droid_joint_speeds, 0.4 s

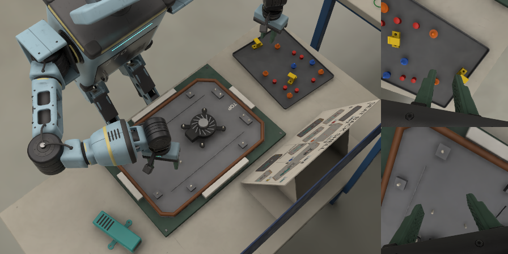R joints 116 39 -90 104 -90 90 -64, 499 -172 88, 2 1 -100, -78 -63 -2, 70. L joints 135 83 -101 119 96 -97 -43, 392 422 138, 1 1 -100, -98 -18 -1, 28. Torso joints 418. Base. Camera 1037 -492 1438, -38 31 -87, 67 74 -3

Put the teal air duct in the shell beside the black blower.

[0.03, 0.34, -0.04, -0.07, 0.01, -0.02, 0.94, 0.36, 0.00, 0.00, 0.00, 0.00, 0.00, 0.00, 0.00, 0.75, -0.002, 0.000, 0.000, 0.000]
